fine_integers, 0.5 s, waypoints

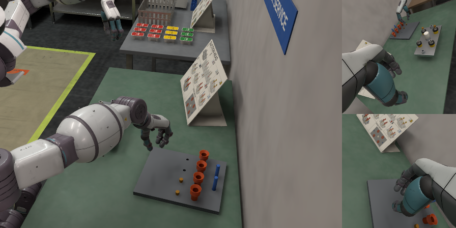R 770 -18 148, 2 2 -100, 71 70 2, 25, tips 21 35 153, 33 81 155, 9 81 155. L 452 578 303, 0 0 -100, -71 71 0, 50, tips 21 -23 153, 30 -93 155, 6 -94 154. Base. Camera 888 -952 981, -6 81 -59, 99 12 6
77008,-1793,14828,12127,28891,347,2484,2099,3540,15325,3343,8052,15471,927,8076,15481,45205,57824,30324,-11992,28999,21,4981,2133,-2299,15323,2974,-9282,15462,595,-9358,15430,0,0,0

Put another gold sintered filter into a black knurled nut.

87971,-6988,7914,8161,30306,-22,2461,2097,3553,15323,3340,8048,15472,925,8108,15504,45238,57828,30299,-11993,29009,14,4934,2125,-2307,15325,2972,-9277,15471,597,-9364,15426,16,-9,-3
